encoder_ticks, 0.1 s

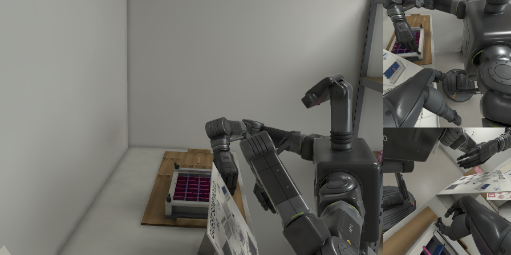R joints 99 25 -77 101 119 -76 -42, 376 21 117, 0 0 -100, -48 88 0, 10, tips 15 29 124, 15 65 126, 7 44 74, -10 40 66, -21 39 59. L joints 77 84 -31 131 147 -102 11, 178 263 201, -58 5 -81, -34 89 30, 96, tips 15 12 123, 21 -106 124, 4 -106 125, -13 -107 122, -28 -104 102. Torso joints 210. Base. Camera 201 1240 659, 24 -94 -25, -97 -26 4
3175,2334,1176,3194,3405,1184,1565,10,15,29,124,15,65,126,7,44,74,-10,40,66,-21,39,59,2922,2998,1699,3536,3719,890,2168,96,15,12,123,21,-106,124,4,-106,125,-13,-107,122,-28,-104,102,210,0,0,2048

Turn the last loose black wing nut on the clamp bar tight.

3162,2228,1196,3052,3481,978,1258,10,15,29,124,15,65,125,6,44,74,-10,40,65,-21,39,59,2924,2997,1700,3535,3721,889,2171,96,15,12,123,21,-106,124,4,-106,125,-13,-107,122,-28,-104,102,209,0,0,2048
